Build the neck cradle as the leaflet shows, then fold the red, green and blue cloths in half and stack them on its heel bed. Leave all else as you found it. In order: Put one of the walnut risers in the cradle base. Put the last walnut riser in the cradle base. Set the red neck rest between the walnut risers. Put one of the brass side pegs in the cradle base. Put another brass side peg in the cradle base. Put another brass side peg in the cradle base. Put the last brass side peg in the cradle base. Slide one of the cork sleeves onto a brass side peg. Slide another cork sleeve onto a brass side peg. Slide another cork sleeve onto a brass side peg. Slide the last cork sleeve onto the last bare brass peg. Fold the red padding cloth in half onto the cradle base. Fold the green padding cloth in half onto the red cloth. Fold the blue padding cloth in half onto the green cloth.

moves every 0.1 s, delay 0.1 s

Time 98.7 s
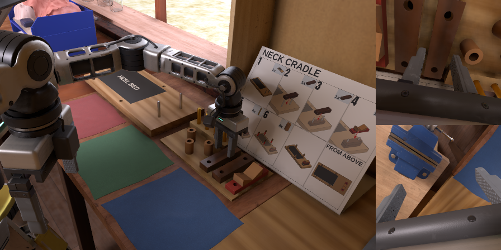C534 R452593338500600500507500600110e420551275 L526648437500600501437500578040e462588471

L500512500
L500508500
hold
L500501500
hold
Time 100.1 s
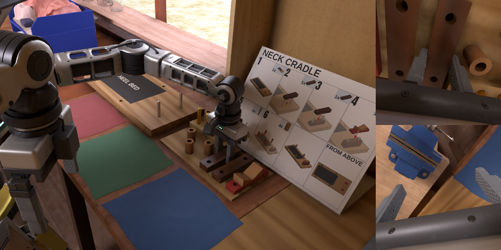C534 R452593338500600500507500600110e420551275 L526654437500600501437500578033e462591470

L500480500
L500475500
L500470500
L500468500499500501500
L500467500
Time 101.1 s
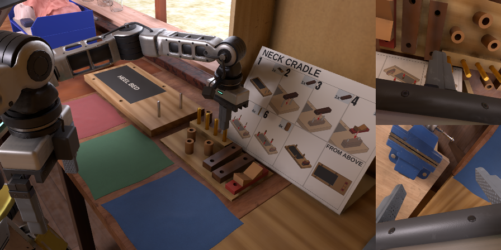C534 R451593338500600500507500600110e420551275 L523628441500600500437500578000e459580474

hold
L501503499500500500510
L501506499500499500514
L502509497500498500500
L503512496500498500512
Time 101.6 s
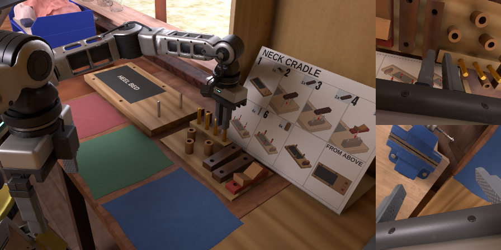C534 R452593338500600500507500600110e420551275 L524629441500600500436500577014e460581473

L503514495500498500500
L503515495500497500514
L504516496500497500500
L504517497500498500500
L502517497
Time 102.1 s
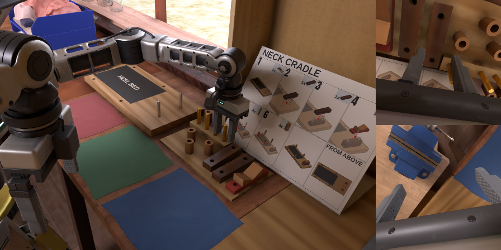C534 R452593338500600500507500600110e420551275 L525636439500600500433500574040e461584472

L501517497500499500500
L501516498
L501517500
L500517500
L500517500
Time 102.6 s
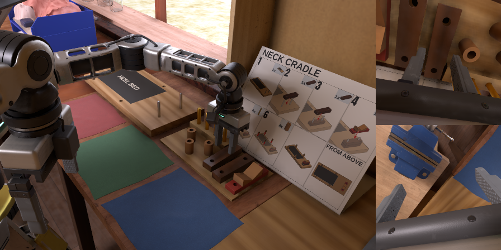C534 R452593338500600500507500600110e420551275 L526646438500600500432500573040e462589471

L500516500
L500514500
L500511500
L500507500
L500503501
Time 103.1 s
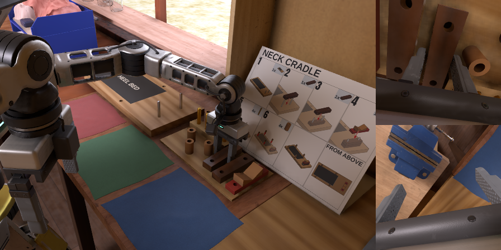C534 R452593338500600500507500600110e420551275 L526653437500600500432500573040e462592470

hold
hold
hold
L500501500500500500460
hold
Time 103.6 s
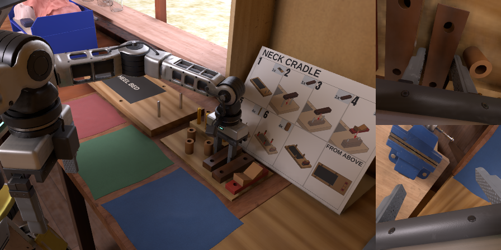C534 R452593338500600500507500600110e420551275 L526654438500600500432500573039e462592471

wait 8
L500499500
L500498500
L500496500
L500494500
L500493500
L500493500
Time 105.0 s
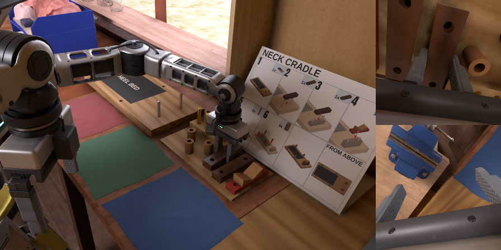C534 R452593338500600500507500600110e420551275 L526653438500600500432500573033e462592471

L500493500
L500494500501500499500
L500496499
L500497500500500500500
L500498500
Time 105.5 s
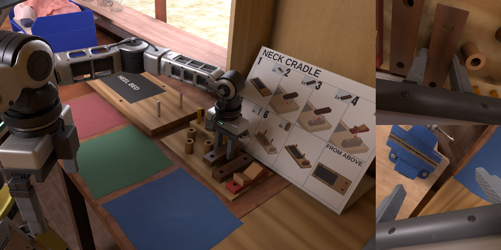C534 R452593338500600500507500600110e420551275 L526650438501600501432500573033e462590471

hold
hold
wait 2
L500495500
L500490500
L500483500
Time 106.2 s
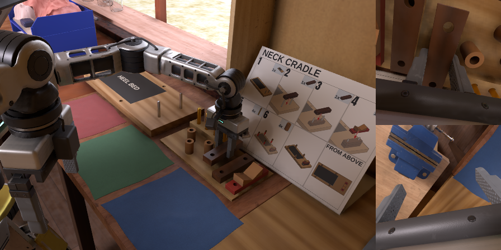C534 R452593338500600500507500600110e420551275 L526648438500600500432500573033e462590471

L500479500
L500475500
L500472500
L498472502
L495474505
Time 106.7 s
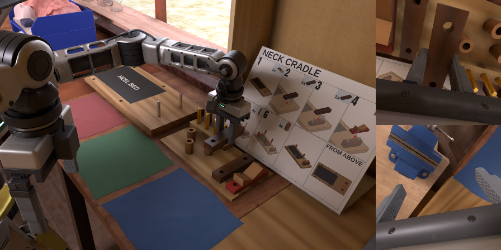C534 R452593338500600500507500600110e420551275 L526635438500600500432500573033e462585471

L490483512500501500500
L486491519
L484497523500501501500
L483499523500501501500
L483500523
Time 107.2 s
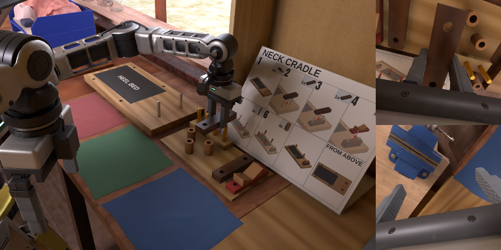C534 R452593338500600500507500600110e420551275 L518629448500600500433500575033e455582481

L483500523500501500500
L483500523e481499521
L483500523500501500500e480498520
L483499523
L482500523500501501500
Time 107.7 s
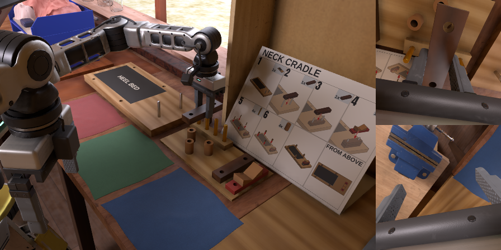C534 R452593338500600500507500600110e420551275 L510629459501600500435500576033e447582490

L483500523
L483500523500501500500
L483499523
L483499523500501500500
L483500522
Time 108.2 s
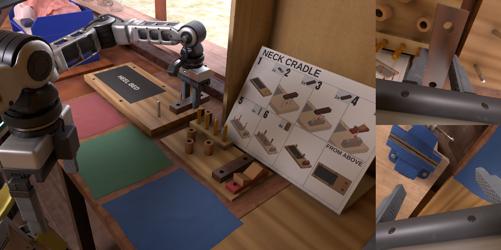C534 R452593338500600500507500600110e420551275 L501629471500600500436500577033e436584499

L483500522500501501500
L483500523
L483500523500501500500
L483500523
L483500523500501500500
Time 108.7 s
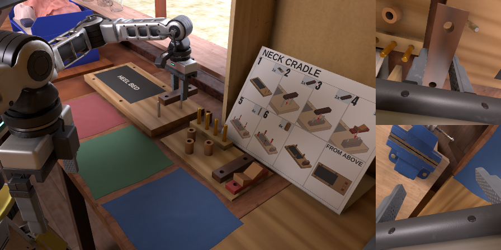C534 R452593338500600500507500600110e420551275 L492629484500600500437500578033e426586506

L485502520
L487505517
L492508510
L497510504
L500507500
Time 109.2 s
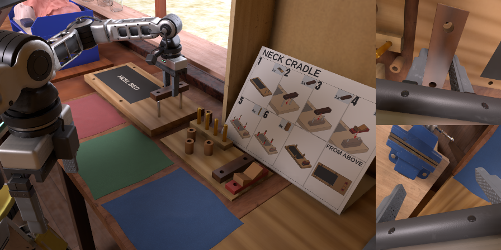C534 R451593338500600500507500600110e420551275 L486631492500600500438500578033e417589509

hold
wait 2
L500500500
L500502500500501500500
L500503500
L500505500
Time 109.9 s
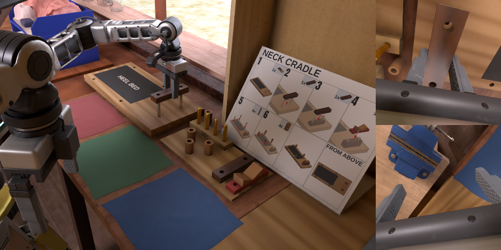C534 R452593338500600500507500600110e420551275 L486633492500600500438500579033e416589509

L501506500
L500506500
L500506500
L500506500
L500505500
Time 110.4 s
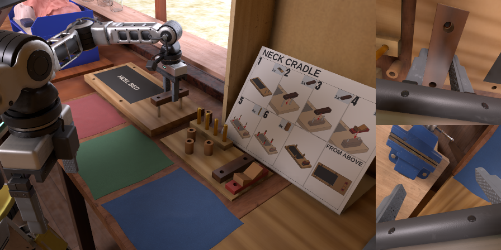C534 R452593338500600500507500600110e420551275 L486636492500600500438500579033e416589509

L500505500
L500506500
L500506500
L500506500
L500505500
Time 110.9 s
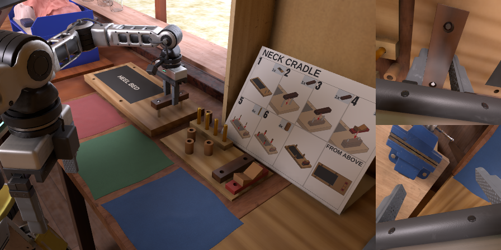C534 R452593338500600500507500600110e420551275 L486639492500600500438500579033e416590509

L500505500
L500506500
L500506500
L500505500
L500505500
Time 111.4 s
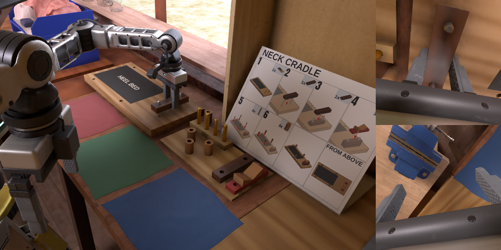C534 R452593338500600500507500600110e420551275 L486643492500600500438500579033e416591509

L500506500
L500506500
L500505500
L500505500
L500506500
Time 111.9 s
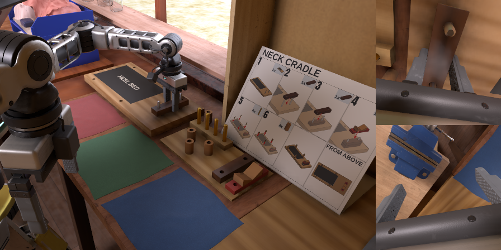C534 R452593338500600500507500600110e420551275 L486645492500600500438500579033e416591509

L500506500
L500506500
L501505500
L501504500
hold
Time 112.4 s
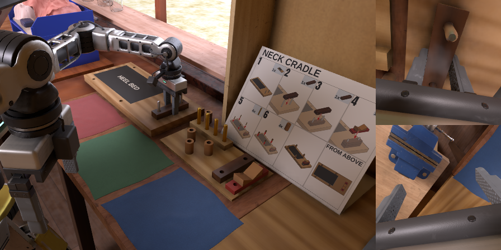C534 R452593338500600500507500600110e420551275 L486648492500600500438500579033e416591509

hold
L500501500501500499510
L500501500501500499508
L500502500500500500500
hold
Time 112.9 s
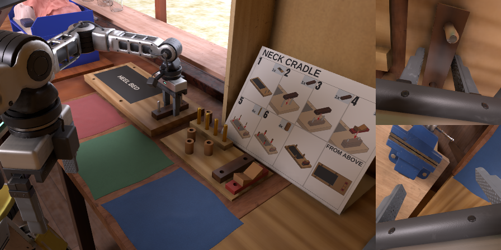C534 R451593338500600500507500600110e420551275 L486649492500600500438500579041e416591509

hold
hold
L500495501
L500488501
L500478500
L500471499
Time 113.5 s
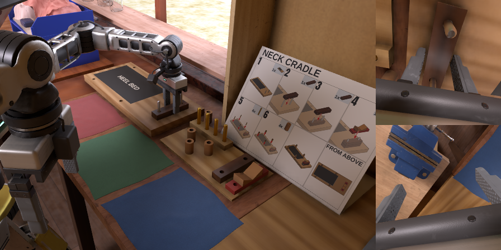C534 R452593338500600500507500600110e420551275 L486645492500600500438500579041e416591509

L502467496
L506468492
L512478483e518489493
L518489474
L521496469
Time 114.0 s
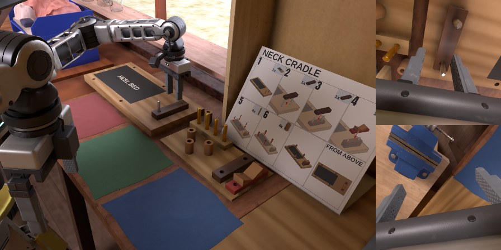C534 R451593338500600500507500600110e420551275 L489631487500600500438500579041e420588508

L522500468
L522500469
L522500469
L522500468
L522500468
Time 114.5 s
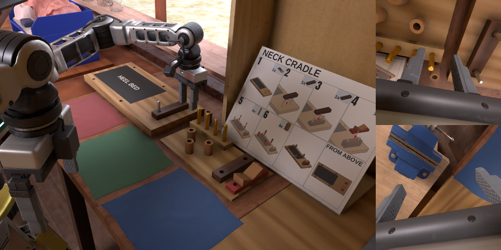C534 R452593338500600500507500600110e420551275 L501630470500600500438500579041e435584501

L522500469
L522500469
L522501469
L522500468
L521500468
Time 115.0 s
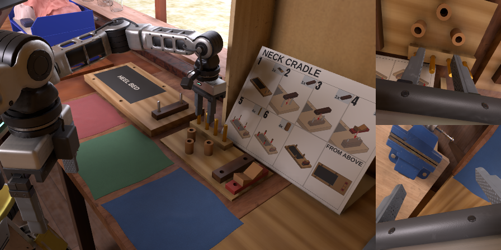C534 R452593338500600500507500600110e420551275 L513631453500600500438500579041e449583489

L521500469
L522500469
L522500469
L522500468
L521502469
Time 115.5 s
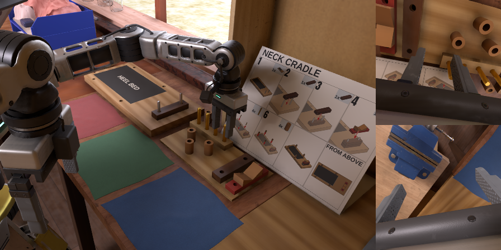C534 R452593338500600500507500600110e420551275 L525630434500600500438500579041e463582468

L518511474
L514521481
L508528490
L503529496
L501524500
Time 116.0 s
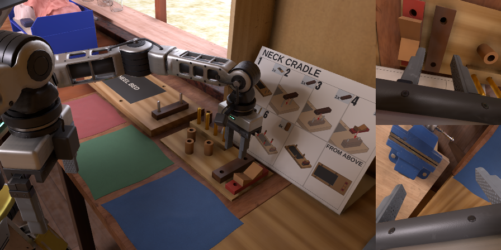C534 R452593338500600500507500600110e420551275 L531641425500600500438499579041e467587457

L500517500
L500509501
hold
L500500500
hold
L500500500
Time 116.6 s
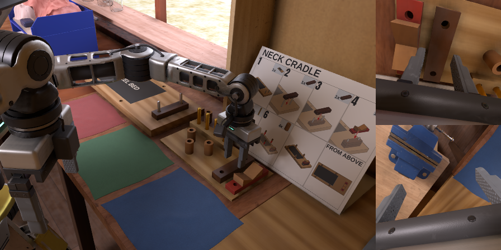C534 R452593338500600500507500600110e420551275 L531646425500600500438500579041e467590457

L500501500
L500504500
L500507500500499500500
L500509500
L500510500e500500499
L500511500e501502499
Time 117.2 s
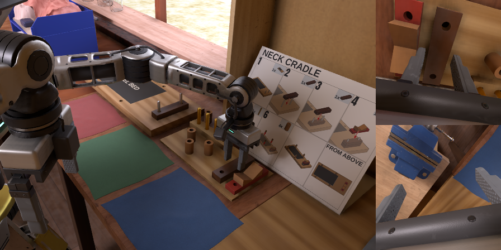C534 R452593338500600500507500600110e420551275 L532649425500600500438500578041e467591457

L501509500
L501509500
L500507500
L500505500
L500503501
